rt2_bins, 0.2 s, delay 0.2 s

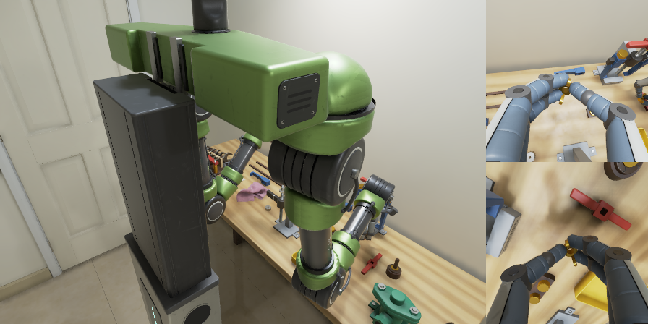R 542 -101 923, -4 -5 -100, -78 -62 6, 4, tips 0 -9 144, 12 9 146, -12 14 146. L 535 168 1112, 75 -16 -64, -21 -98 0, 3, tips 0 11 144, 12 -6 145, -12 -11 146. Base. Camera -261 -495 1679, 51 70 -50, 81 -59 -2

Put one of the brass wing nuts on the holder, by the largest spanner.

0 127 117 153 116 97 168 255 128 132 124 128 124 126 128 123 125 127 128 128 128 128 128 255 128 128 128 128 128 128 128 128 128 128 128 128
